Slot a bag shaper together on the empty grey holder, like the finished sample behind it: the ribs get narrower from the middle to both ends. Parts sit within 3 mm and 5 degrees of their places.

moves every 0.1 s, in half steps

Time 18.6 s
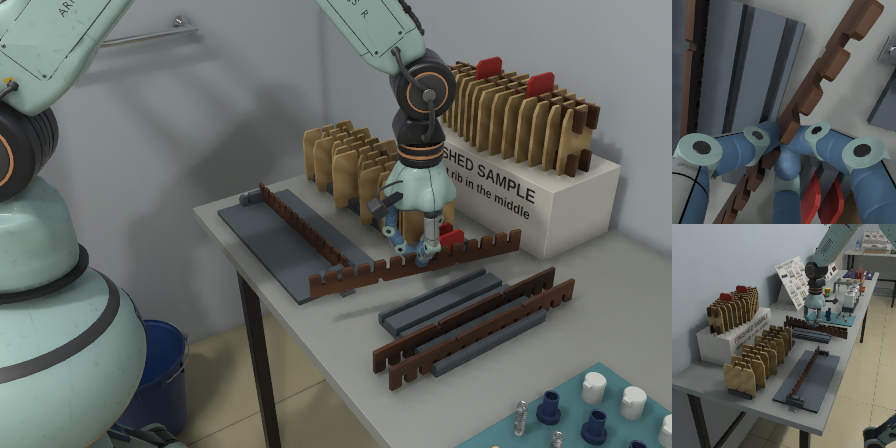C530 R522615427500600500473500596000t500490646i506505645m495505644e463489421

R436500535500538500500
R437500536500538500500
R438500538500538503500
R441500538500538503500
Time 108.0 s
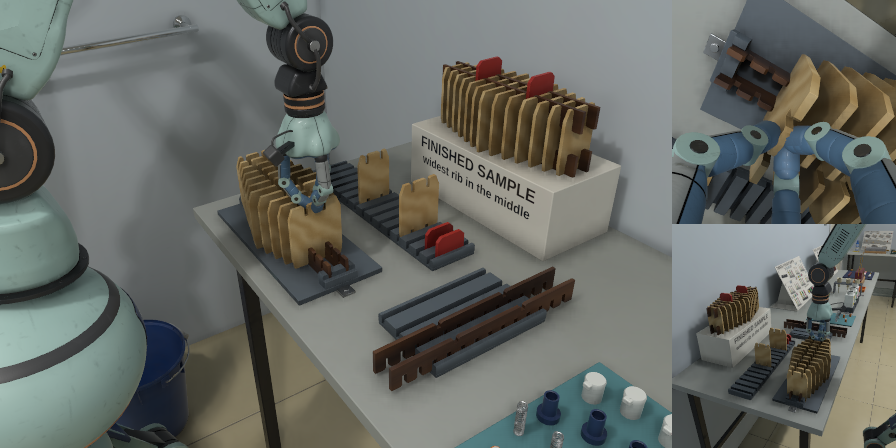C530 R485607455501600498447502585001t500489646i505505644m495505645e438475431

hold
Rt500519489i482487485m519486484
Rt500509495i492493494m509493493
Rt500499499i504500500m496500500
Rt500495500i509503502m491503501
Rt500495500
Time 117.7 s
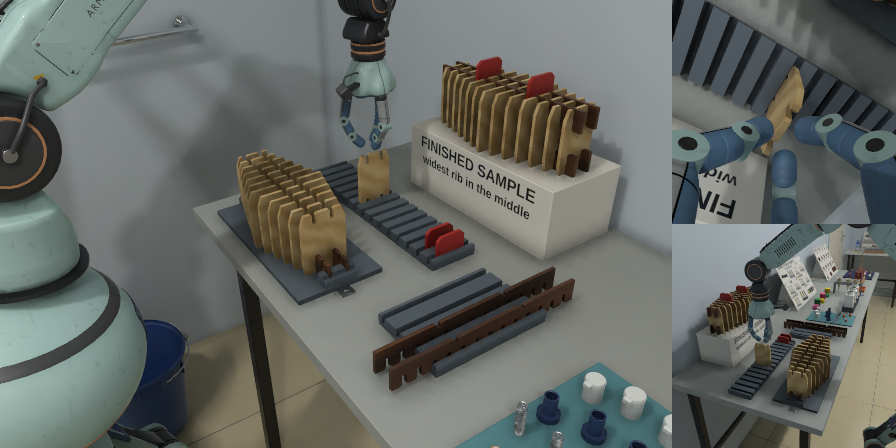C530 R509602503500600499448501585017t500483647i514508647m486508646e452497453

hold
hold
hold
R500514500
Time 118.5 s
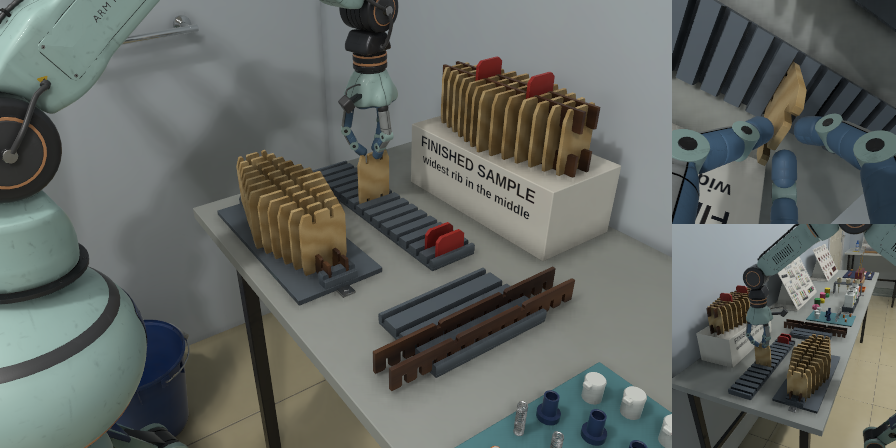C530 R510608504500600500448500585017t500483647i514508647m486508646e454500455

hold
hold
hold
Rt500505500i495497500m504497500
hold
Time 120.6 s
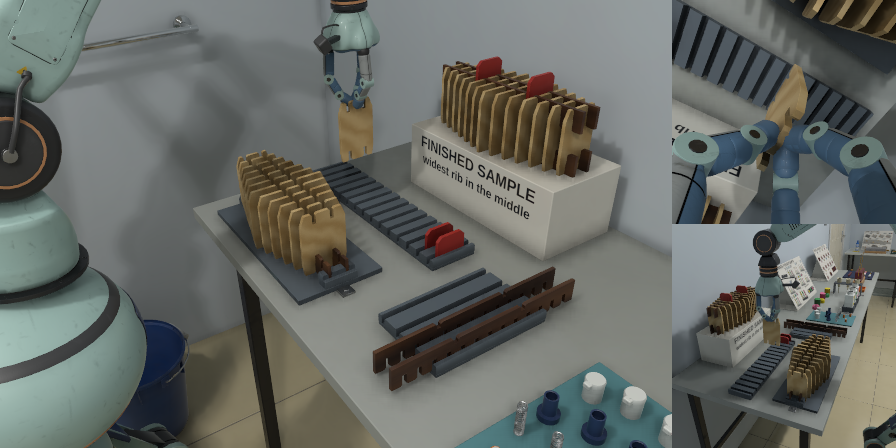C530 R502580498501600500448501585001t500488646i505504645m495504646e442483444

R477458418
R486482406
R490496398
R490500398497500500500
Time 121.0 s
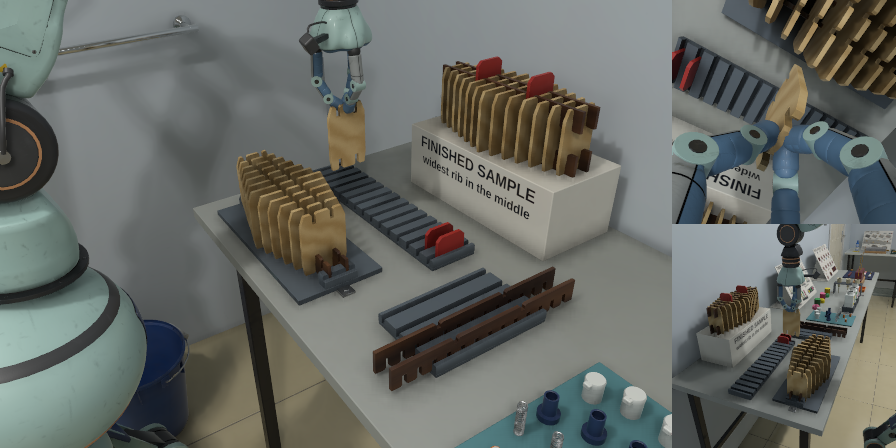C530 R498575475501600500448501585001t500488646i505504645m495504646e434473432

R489500397
R490500398
R488512402
R485534412
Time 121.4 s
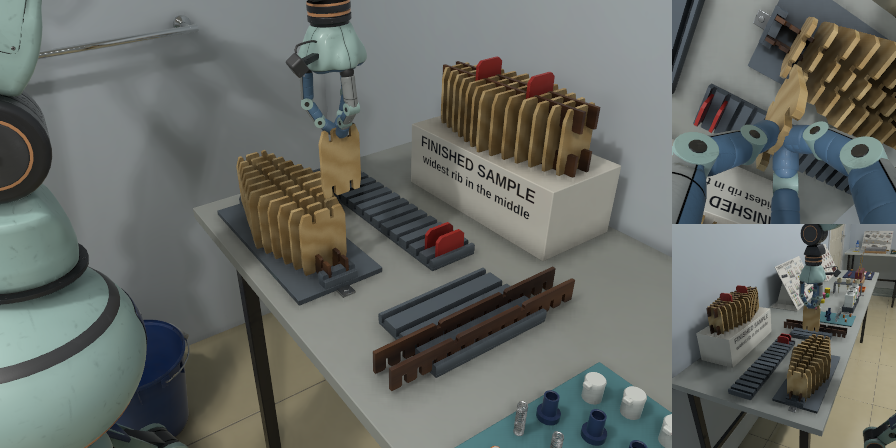C530 R495577453502600499448501585001t500488646i505504645m495504646e428468423

R481558434
R482580461
R483582480
R487564489
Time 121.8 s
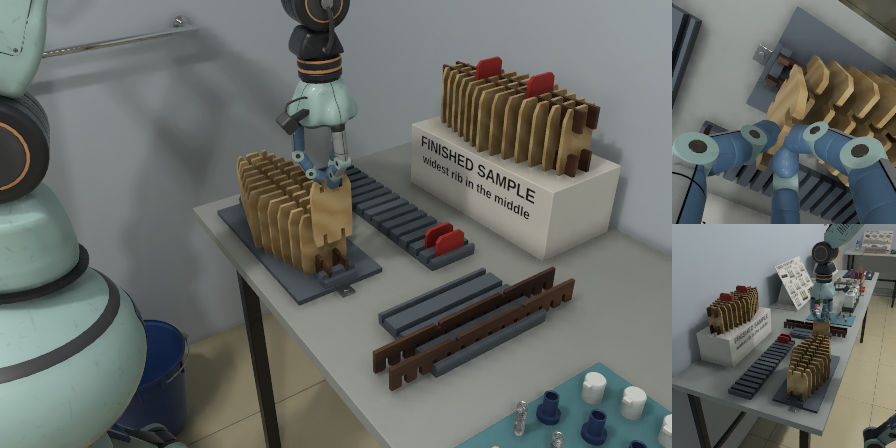C530 R492592445502600499448502585001t500488646i505504645m495504646e431470423

R491540494
hold
R498504501
hold
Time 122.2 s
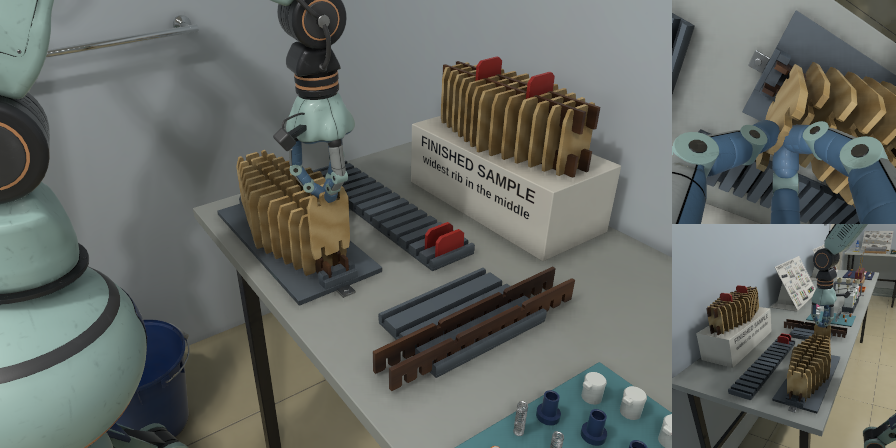C530 R491597445502600499448502585001t500488646i505504645m495504646e434471424

hold
R501514502
R501528502498500501500
R501532502
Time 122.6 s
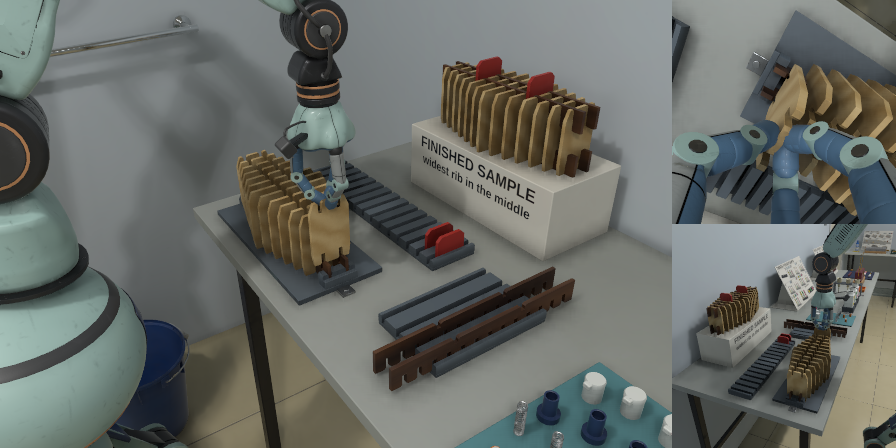C530 R491601445501600498448503585001t500488646i505504645m495504646e436472426

R500528500
R499522498
R500520500
R500516500
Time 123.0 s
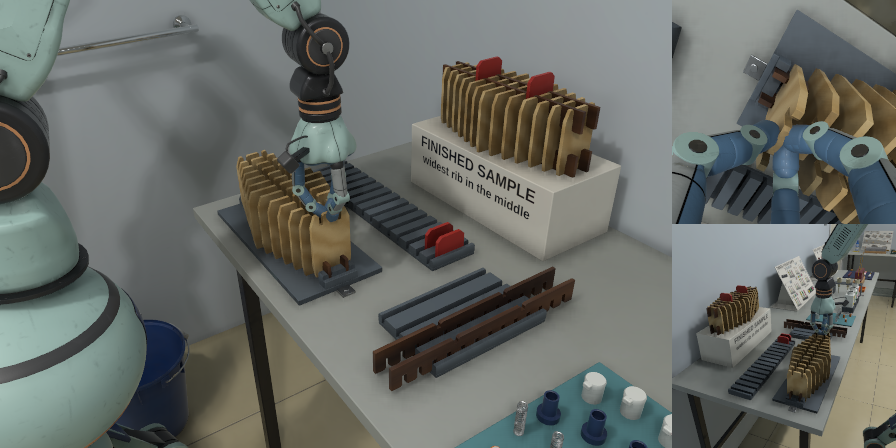C530 R491606445501600498448503585001t500488646i505504645m495504646e440475427

R500512500
hold
R499502498
hold
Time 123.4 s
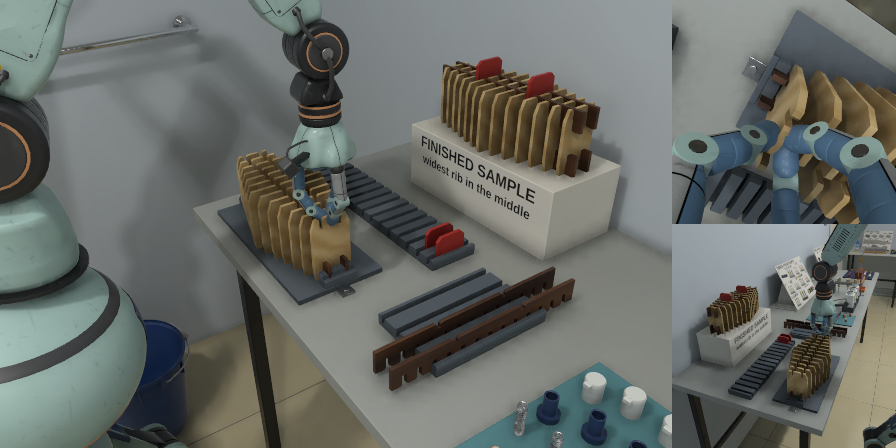C530 R491607445501600498448503585001t500488646i505504645m495504646e441475428

R500500500
Rt500516491i482489487m518488486
Rt500506497i494496496m507496496
Rt500499500i501500500m499500500
Rt500497500i503501500m497501500
Rt500496500i504502500m496502500
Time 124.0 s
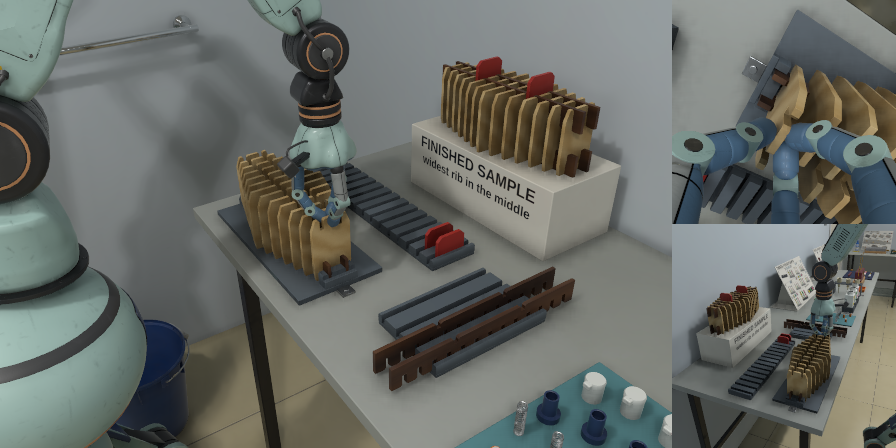C530 R491607445501600498448503585007t500485647i508506645m493506646e441475428

hold
Rm498501500
Rt500501499i503501500m496502500
R502496499t500501500i503501501
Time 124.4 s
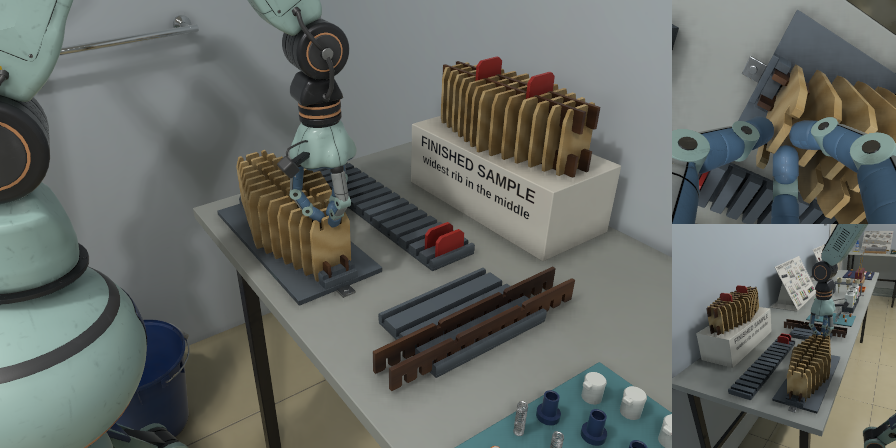C530 R491607445501600498448503585013t500484646i511507645m489508646e441475428

R505470496i503501501m496501501
R516446491
R546458468
R578484448501500502500i501500500m499500500
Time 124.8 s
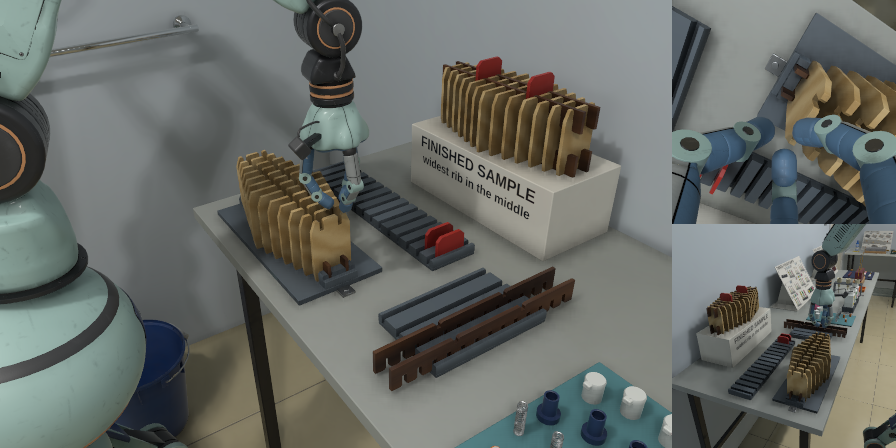C530 R498599440501600498448502585016t500484647i513508646m486508647e438473425

R595498440
R597500439
R594502439502500499500
R594506439
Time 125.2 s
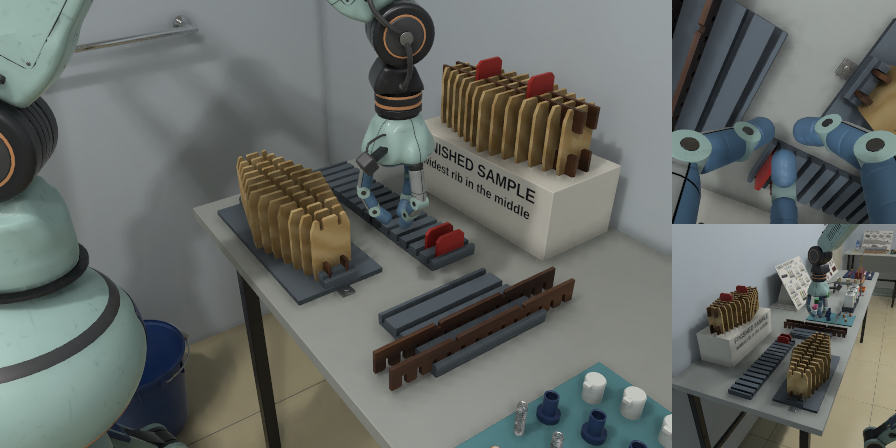C530 R519599426500600500447500585016t500484647i514508646m486508647e451479420

R592522440
R586540444
R570564454
R556582464
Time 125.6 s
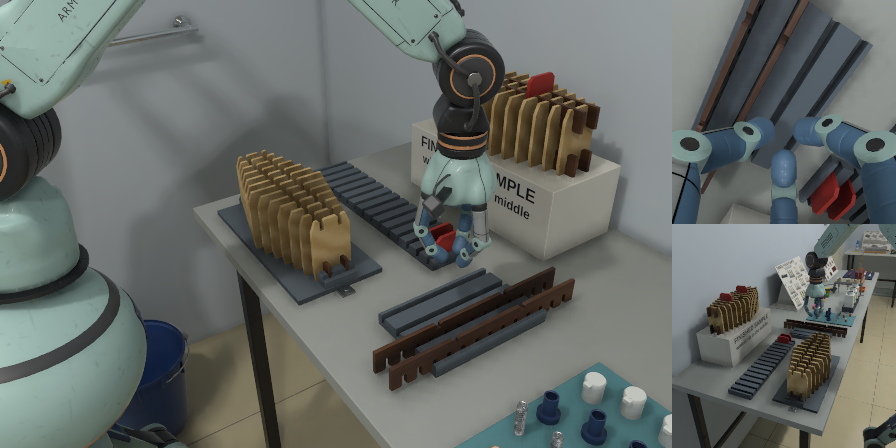C530 R536610415500600500447500585016t500484647i514508646m486508647e466491415

R538578477500500497500
R521562487
R508534494
R502510499
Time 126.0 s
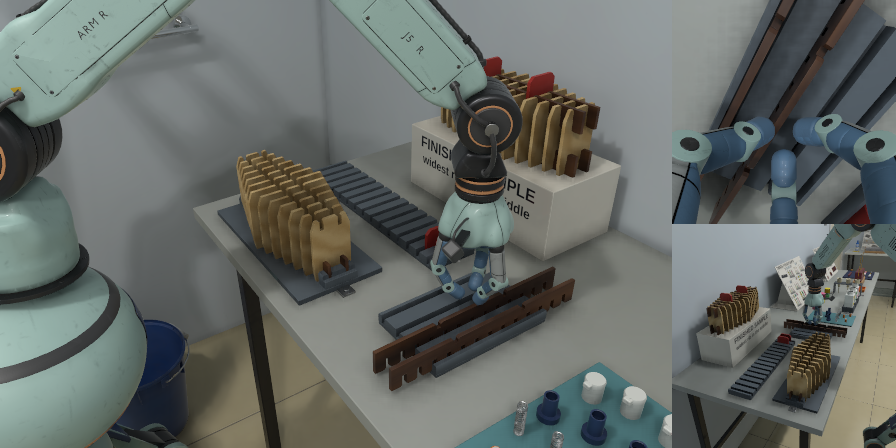C530 R540620412501600500447500585016t500484647i514508646m486508647e474500414

hold
R500502500500500500500
R500500500
R500502500
R500514500
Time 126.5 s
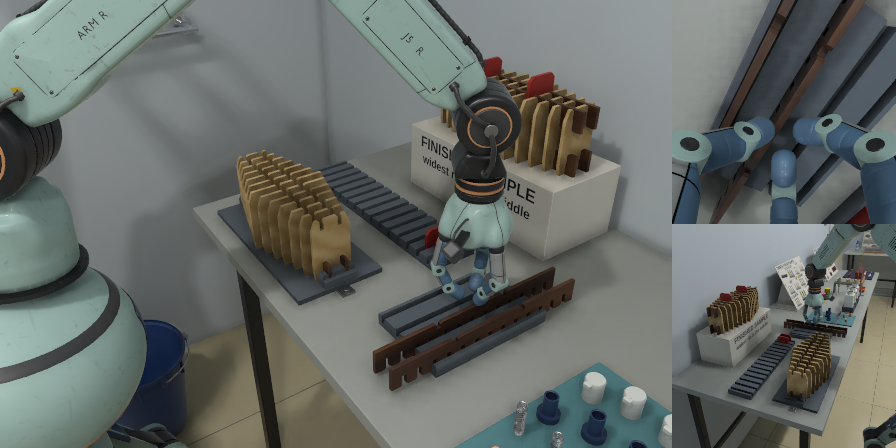C530 R540621412501600500447500585016t500484647i514508646m486508647e474501414

R500526500
R500530500
R500526500501500502500
R500516500
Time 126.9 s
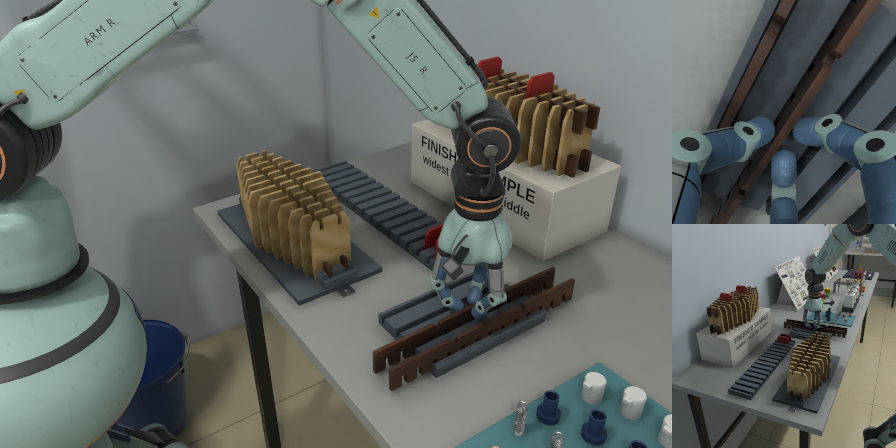C530 R540626412500600500447500585016t500484647i514508646m486508647e477504414

hold
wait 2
Rt500505500i496498500m504497500
hold
Rt500506500i496498500m505497500
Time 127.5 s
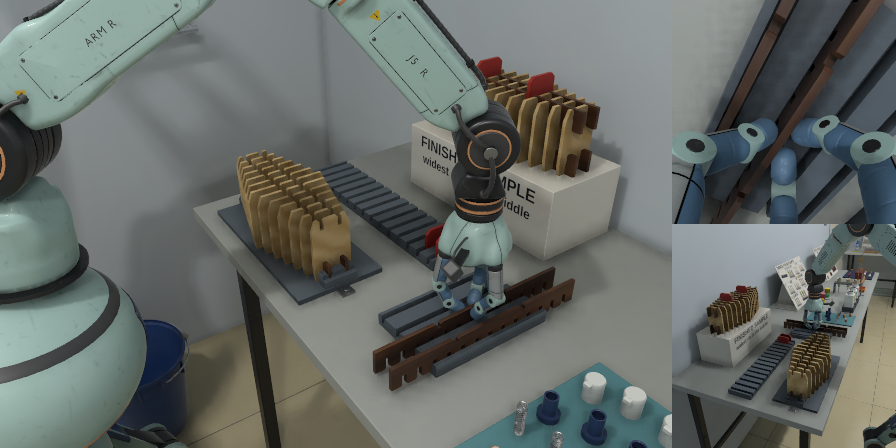C530 R540627412500600500447500585011t500487647i512507647m488507647e477505414

Rt500500499i498499500m505497499
Ri501500500m506497499
Rt500500499m506496499
Rt500507497i494496496m505496496
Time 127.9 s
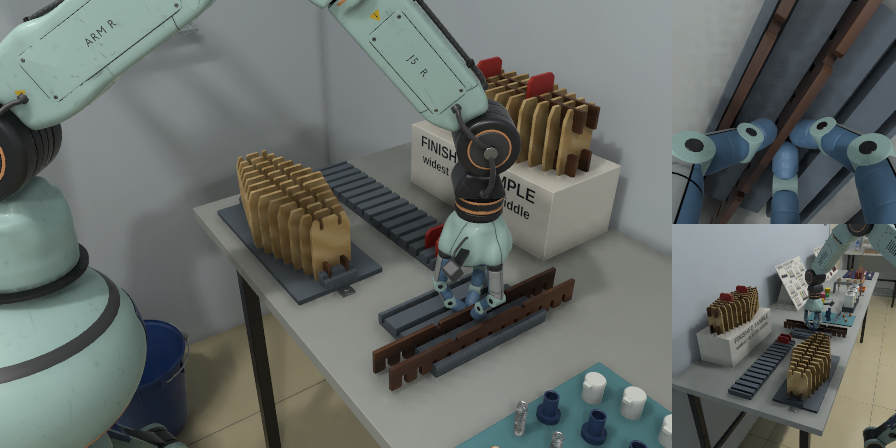C530 R540627412500600500447500585008t500486647i511507647m492506647e477505414

Rt500517492i481489488m517489487
Rt500525485i472484478m525484476
Rt500526483i473483476m527482475
R500484500i474484477
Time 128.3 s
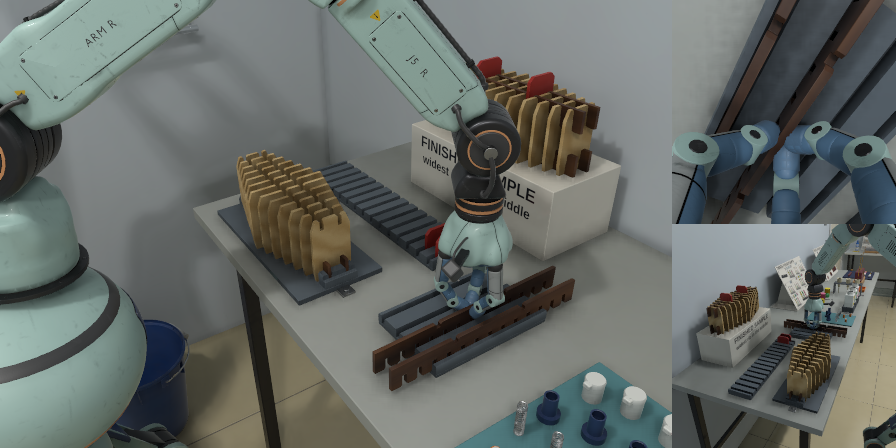C530 R540627412500600500447500585001t500489646i506505644m495505645e477505414

R500452500m526483476
R494428505500506500500
R485420516500514500500
R475424526500524500500
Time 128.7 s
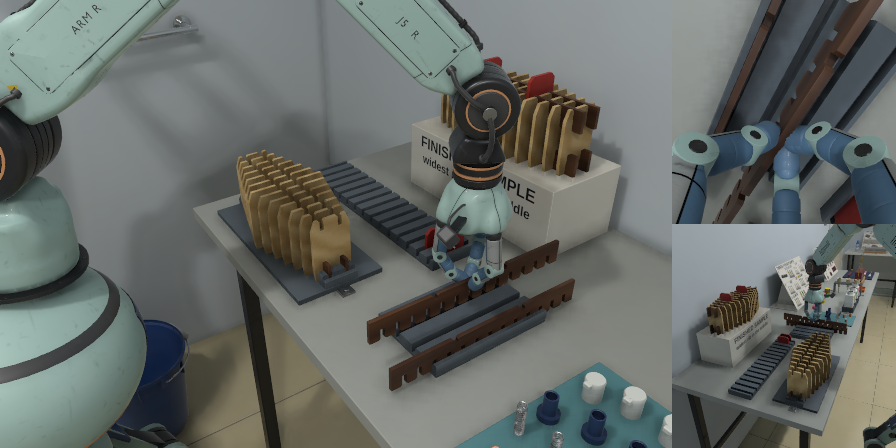C530 R539614414501600501452500588001t500489646i506505644m496505645e471496414

R469430532500532500500
R463438537498536501500
R461444541500538503500
R458452544500538503500
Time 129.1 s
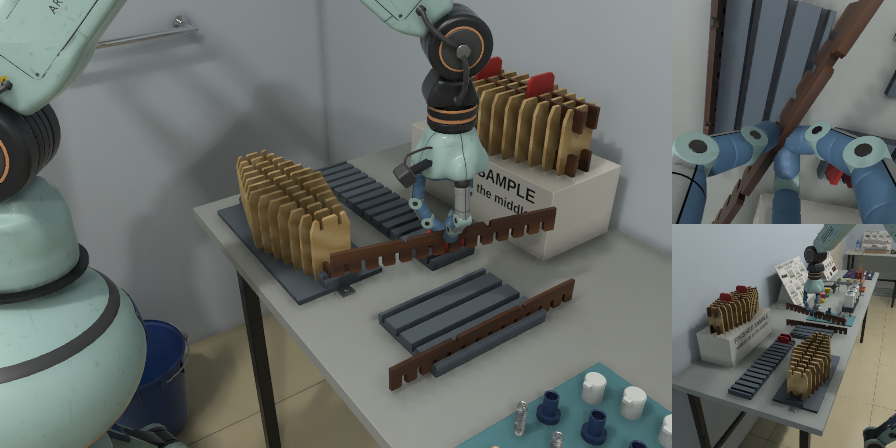C530 R531599422501600500477500597001t500489646i506505644m496505645e460486418

R453468547500536500500
R447482553500536500500
R444492556500538503500
R444498559500538503500
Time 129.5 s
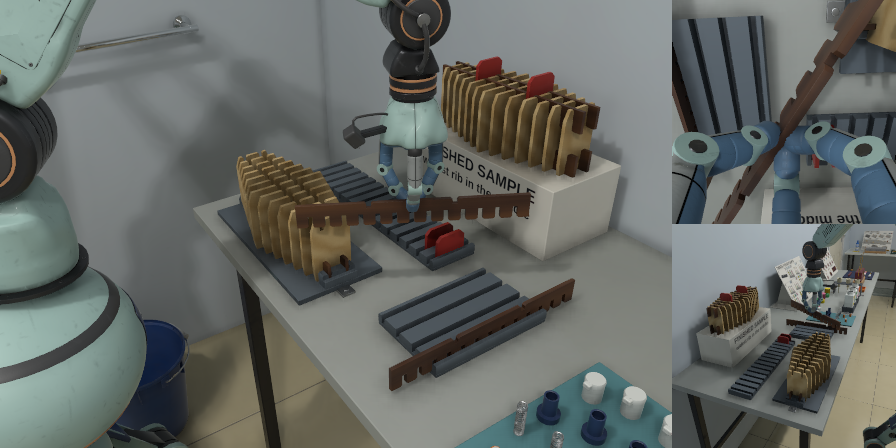C530 R520595433500600499505501600001t500489646i506505644m496505645e451480422

R442500560501538502500
R441500558501538502500
R441500558500538500500
R444500559500536500500
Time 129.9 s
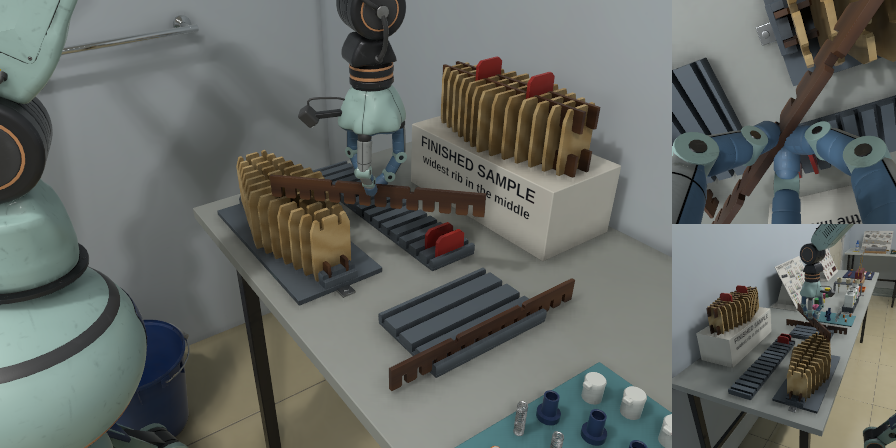C530 R507595446500600499533501594001t500489646i506505644m496505645e443476426

R444500559501536502500
R442500560501538502500
R443500557501538502500
R443500557501538502500
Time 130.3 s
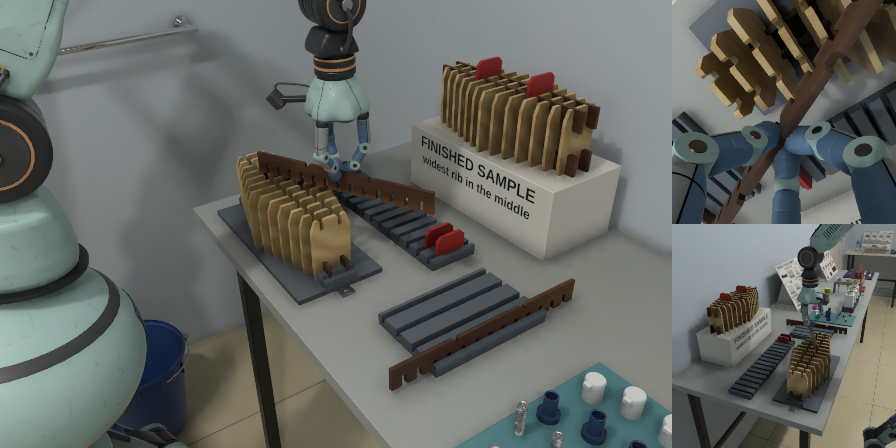C530 R494595459500600499558501581001t500489646i506505644m496505645e437474429

R442498560500538500500
R442500560498536501500
R444500559501536502500
R452504550501532502500
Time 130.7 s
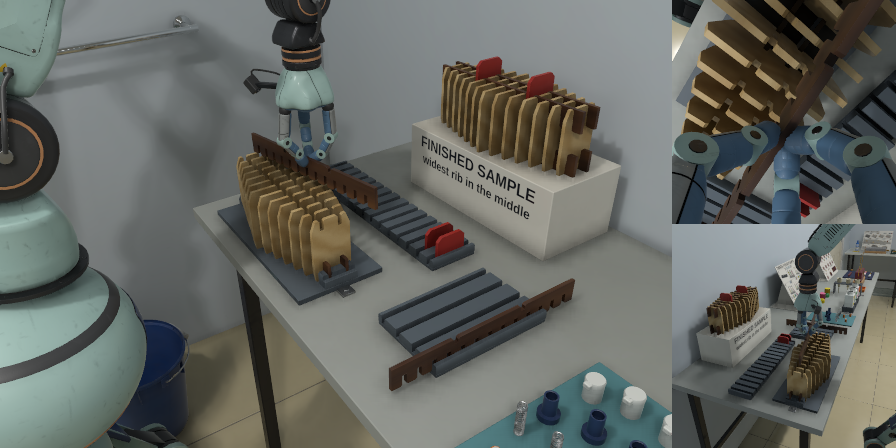C530 R482595472500600499578501562001t500489646i506505644m496505645e432473433

R465514533501524502500
R481516519501512502500
R493508508
hold
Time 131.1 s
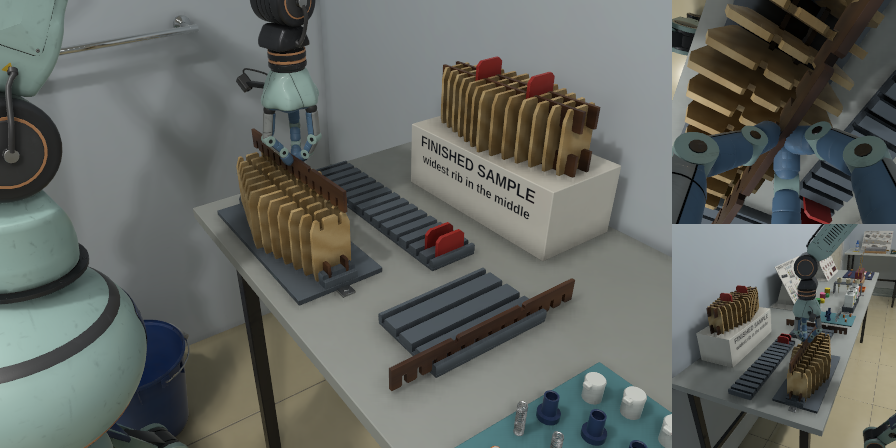C530 R476597477499600499585501553001t500489646i506505644m496505645e432474436

hold
hold
R502512499501502502500
R502524499502502503500
